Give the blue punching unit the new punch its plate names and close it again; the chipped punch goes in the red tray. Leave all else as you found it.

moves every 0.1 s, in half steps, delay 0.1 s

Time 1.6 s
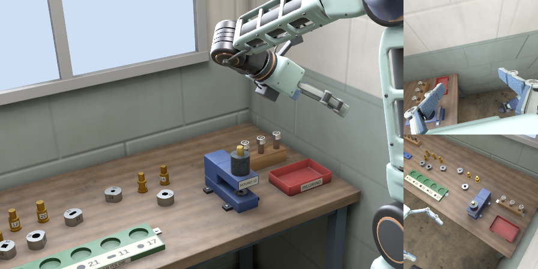C525 R561617524570561537552493415138e569541441

hold
R500500502
R496496509504496501500
R491490525510492502500
R483484541518486502500
R476476556524480503500
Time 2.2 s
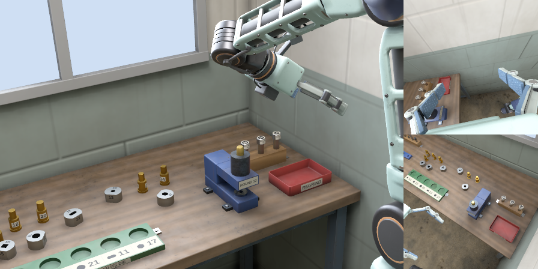C525 R559616528568560543555498417138e569541441

R464466566530474504500
R449456575534468505500
R434448580535460507500
R416438576535452507500
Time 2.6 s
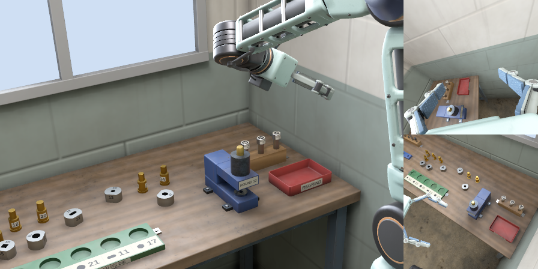C525 R550608543554549568571517431138e570541439

R398432566535446507500
R378430554533440507500
R364434534528434504500
R355442510522428501500
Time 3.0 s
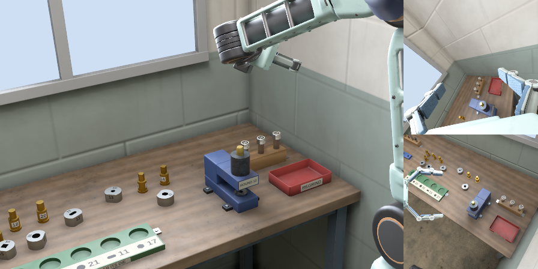C525 R527594557519531593589534470138e572540434

R355454488516426499500
R365470473509428496500
R391486473500436490500
R430498483495444485500e515500497
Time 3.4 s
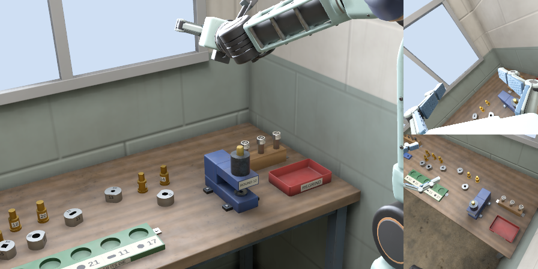C525 R498585555470523593592532522138e575539430

R470508498492454482500e513500505
R493520505487458475500
R528534512482468470500
R554538514480480469500
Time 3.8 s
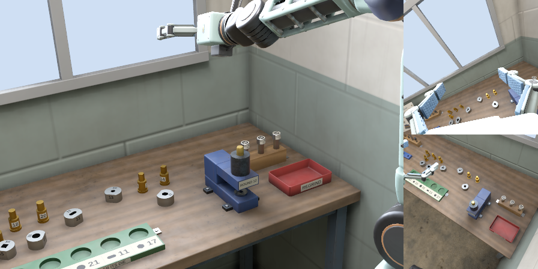C525 R493588555448536578585522547138e577539431

R567542510480486469500
R582552509479492465500
R590558509477496462500
R594562510478500461500
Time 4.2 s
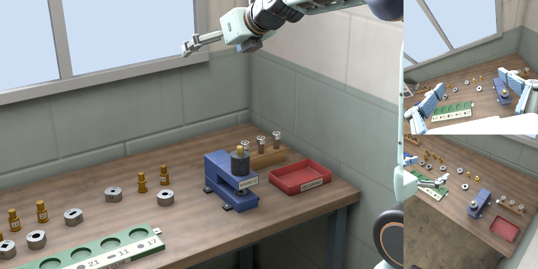C525 R508598556452559565584509553138e577539433

R587562512482502461500
R575560514486502462500e470504524
R559550512489500467500
R545538508492500472500
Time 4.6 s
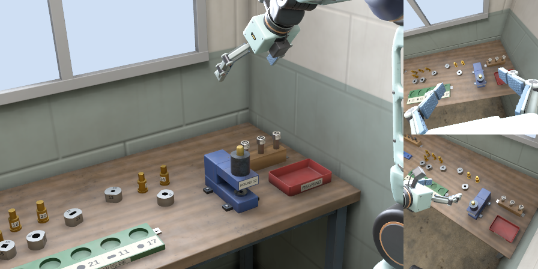C525 R525610559471577557585493553138e572540438

R533524507494502480500
R516510503
hold
hold
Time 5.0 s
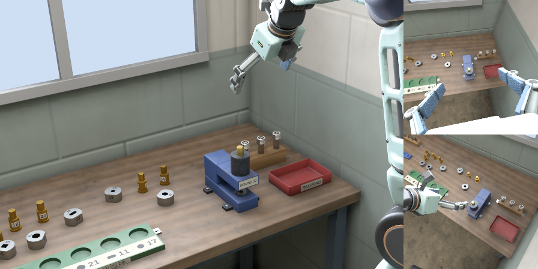C525 R532615560480582554583485553138e570541440

hold
hold
hold
B508499500
B523497500
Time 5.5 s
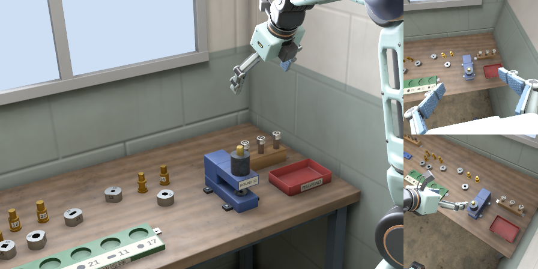C525 R531615560480582554583485553138e569541441

B538494500
B546493500
B546493499
B539495499
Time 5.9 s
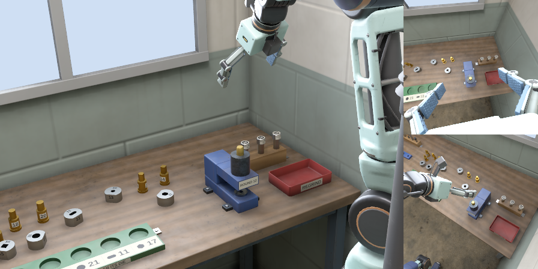C525 R521615579480582554584485553138e560541457

B524497500
hold
hold
hold
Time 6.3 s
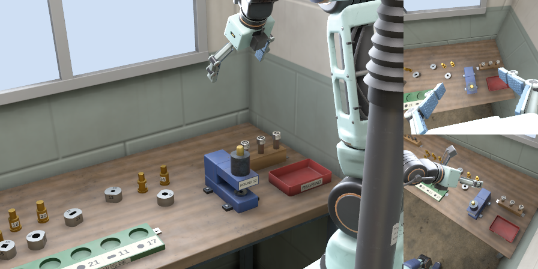C525 R519615582480582554584485553138e557541462

hold
hold
hold
hold
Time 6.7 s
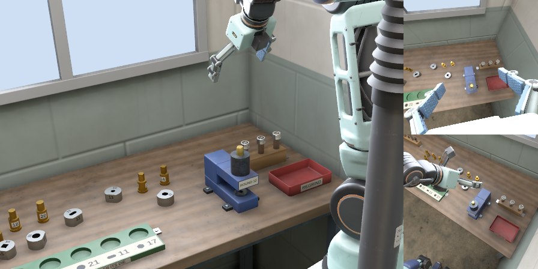C525 R519615582480582554584485553138e557541462

R500506500
R500516500e500516500
R500528500e500532500
R500538500e500542500
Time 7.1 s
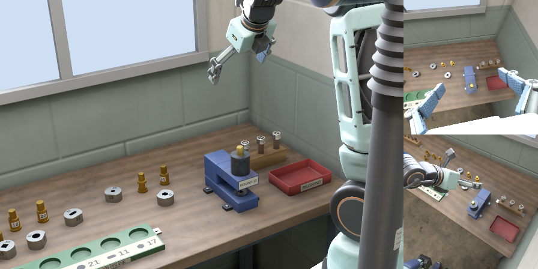C525 R519619582480582554584485553138e557544462

R500548500e500542500
R500554500e498542502
R500550500e500542502
R500542500e500542500
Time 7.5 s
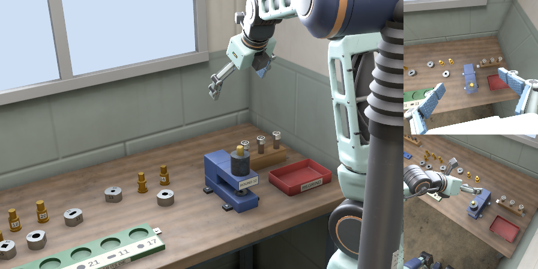C525 R519630582480582554583485553138e557553462

R500538500e500542500
R500540500e500542500
R500540500e500542500
R500540500e500542500
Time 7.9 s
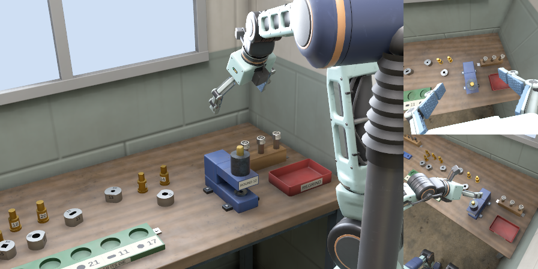C525 R519640582480582554584485553138e557562462

R500542500e500542500
R500540500e500540500
R500540500e500540500
R500540500e500540500
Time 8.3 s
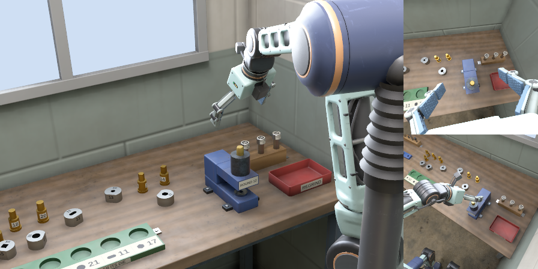C525 R519649582480582554584485553138e557571462

R500538500e500540500
R500532500e502540498
R500522500e502536498
hold
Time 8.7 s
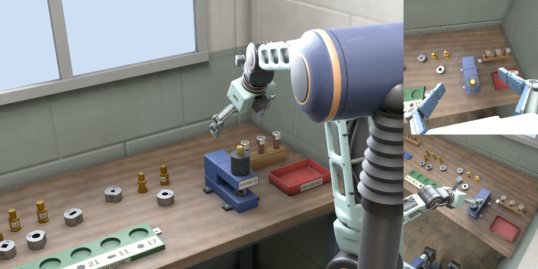C525 R519654582480582554584485553138e557580462

hold
hold
hold
hold
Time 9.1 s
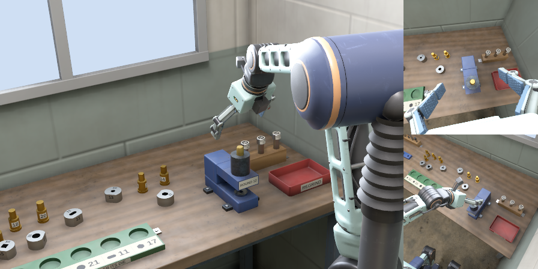C525 R519654582480582554584485553138e557580462

R500510498490502498481
R500518498477506495460
R500528502461510490460
R500538502450514487460
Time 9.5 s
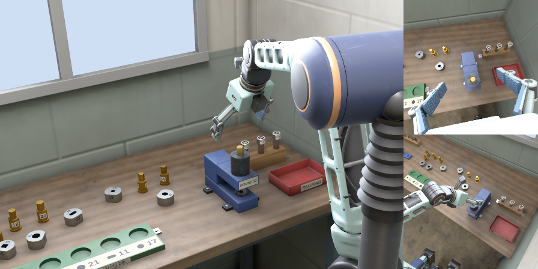C525 R519658582486590540585491552120e550583469

R497544504444514484460
R497540504448514485470
R498530502460512487500
R500518500473508490500
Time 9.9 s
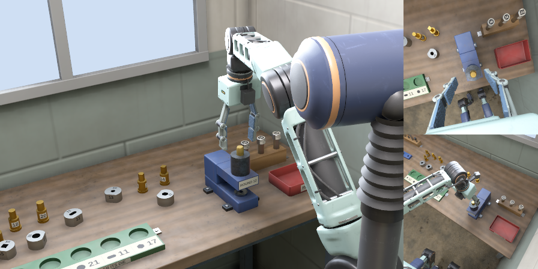C525 R519665583498600505590499544076e536597493

R500508500
R500502500496500499500
hold
R500500500
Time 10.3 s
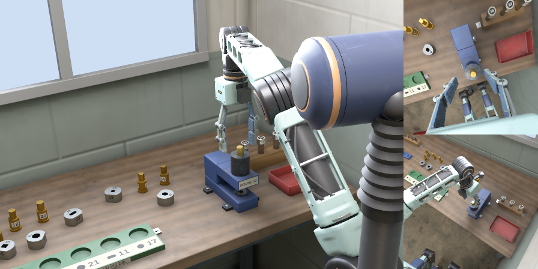C525 R519666583500600499590500544076e535601497

R502502500
R505510507502500500500
R508522512502502500497
R506536509
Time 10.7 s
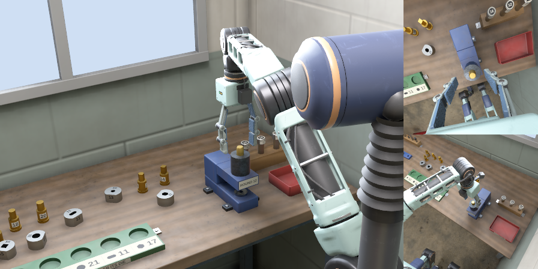C525 R519669584500600500590500543075e535601497

R505548505500500500500
R502554502
R500552500
R498540500
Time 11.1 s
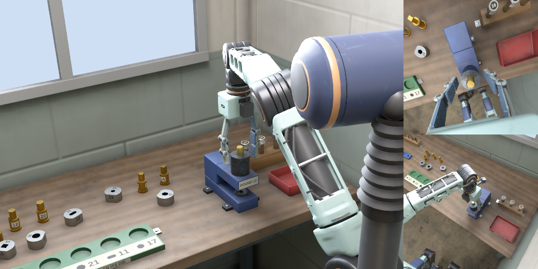C525 R520681584500600500590500543074e534602498

R500528500
R500514500
hold
hold
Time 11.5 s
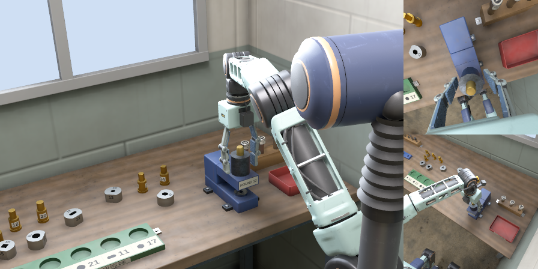C525 R520683584500600500590500543074e533603498

R500500500500500500468
hold
hold
hold
hold
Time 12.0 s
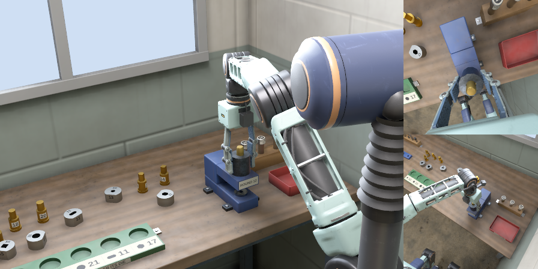C525 R520683584500600500590500543053e533603498

hold
hold
hold
R500500500500482500500
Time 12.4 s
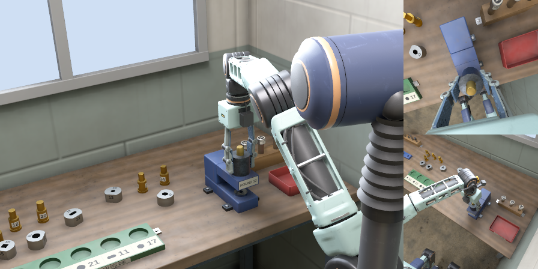C525 R520683584500600500590500543053e533603498

R500500500500462500500
R500500500500442500500
R500500500498424500500
R500500500498404498500
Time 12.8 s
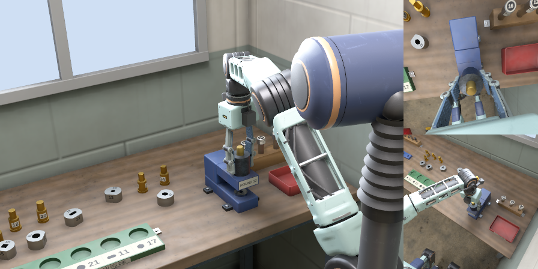C525 R520683584500600500572500569053e536602499

R500500500498390500500
R502500500500384500500
R502500502498384500500
R502500502498384500500
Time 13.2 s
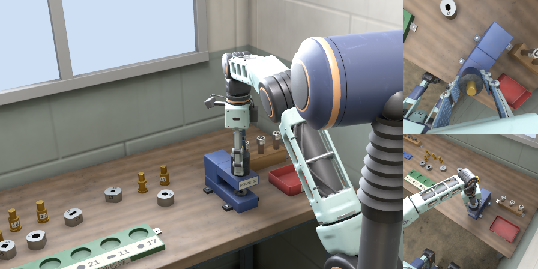C525 R520683584500600500487500599053e540601500

R502500502498384500500
R502500502498384500500
R502500502498382498500
R501500504498382498500
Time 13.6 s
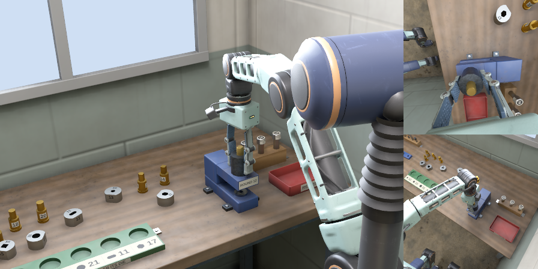C525 R520683584499600501422499563053e545599501

R501500504498382498500
R501500504499384496500
R499500504499382496500
R499500504501384496500
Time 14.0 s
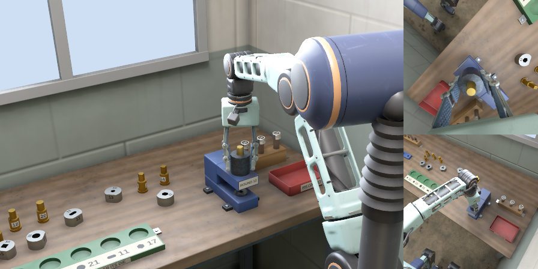C525 R520683584499600500402499479053e549600503

R499500504501384496500
R499500504500382498500
R499500504502382498500
R499500504502384498500
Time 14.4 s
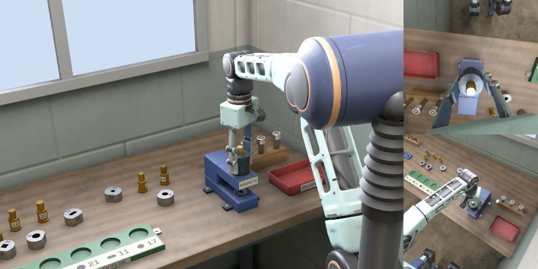C525 R520683584500600499464499407053e553601505

R499500504502382498500
R499500504502382500500
R500500502502382500500e527504510
R500500502502382500500
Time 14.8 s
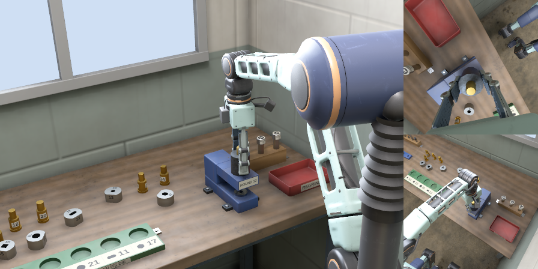C525 R520683584500600500549500413053e558601507

R500500502500382500500
R500500502500382500500
R500502502500382500500
R500502502500384500500
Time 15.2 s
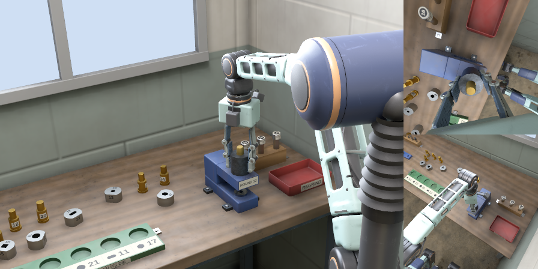C525 R520683584500600500596500472053e563603509

R500502502500388500500
R502502502500422498500
R502502502500458498510
R502502502500484498500
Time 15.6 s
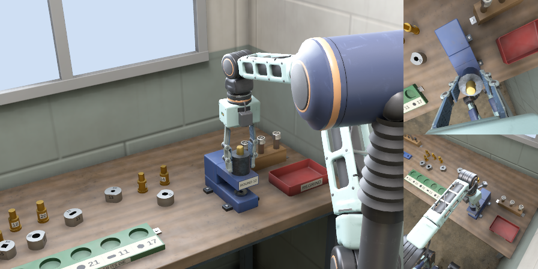C525 R520683584499600500592500539053e566604510

hold
hold
hold
hold
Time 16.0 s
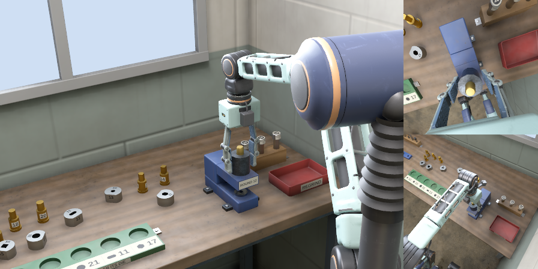C525 R520683585500600500590500543063e565604510

R500500500500548502500
R500500500500594502500
R500498500500612500500
R498498500500612500500
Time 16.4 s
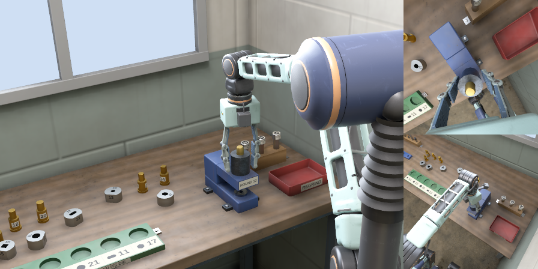C525 R520683585500600500600500499063e563603509

R500500500502614500500
R500500500502614500500
R500500498500614500500
R500500500500612500500
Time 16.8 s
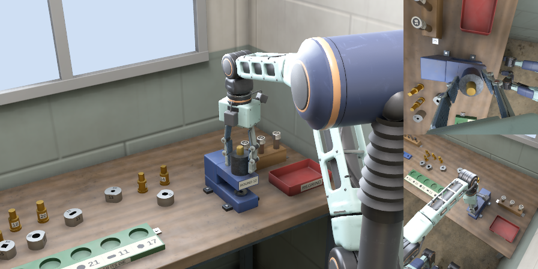C525 R520683584500600500557500418063e558601506

R500500500500612500500
R498500500502612502500
R500500500502614502500
R500500500500614500500
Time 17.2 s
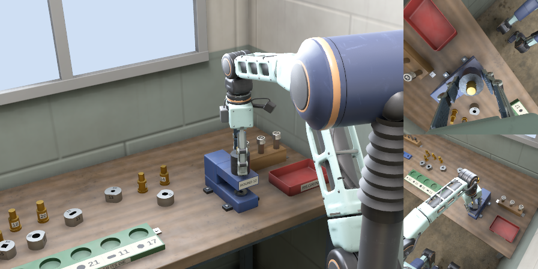C525 R520683584499600501476500403063e554600504

R500500500500614500500
R500500500500612500500
R500500500500614500500e489498496
R500500500502614500500
